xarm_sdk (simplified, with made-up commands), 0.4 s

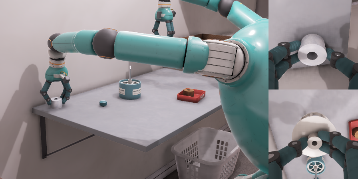R 593 -216 954, 0 0 -100, -100 1 0, 15, tips 0 -16 145, 12 15 146, -12 16 146. L 727 316 761, 17 -4 -98, 23 97 0, 36, tips 0 26 145, 12 -27 146, -12 -26 146. Base. Camera -360 1195 1206, 60 -75 -28, -78 -62 2
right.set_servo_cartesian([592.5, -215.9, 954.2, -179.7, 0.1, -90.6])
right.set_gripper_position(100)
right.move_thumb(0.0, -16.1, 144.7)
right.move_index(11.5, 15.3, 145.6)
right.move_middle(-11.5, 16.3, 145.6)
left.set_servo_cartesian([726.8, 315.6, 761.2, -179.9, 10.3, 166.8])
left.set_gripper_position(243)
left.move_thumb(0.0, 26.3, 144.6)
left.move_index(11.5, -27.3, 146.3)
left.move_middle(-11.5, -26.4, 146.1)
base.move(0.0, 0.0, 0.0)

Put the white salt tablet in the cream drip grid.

right.set_servo_cartesian([592.4, -215.8, 954.1, -179.7, 0.1, -90.6])
right.set_gripper_position(3)
right.move_thumb(0.0, -3.0, 139.5)
right.move_index(11.5, 6.1, 142.6)
right.move_middle(-11.5, 5.7, 141.8)
left.set_servo_cartesian([725.4, 311.8, 797.0, -179.9, 10.4, 166.3])
left.set_gripper_position(142)
left.move_thumb(0.0, 10.7, 139.9)
left.move_index(11.5, -13.5, 143.5)
left.move_middle(-11.5, -13.7, 143.3)
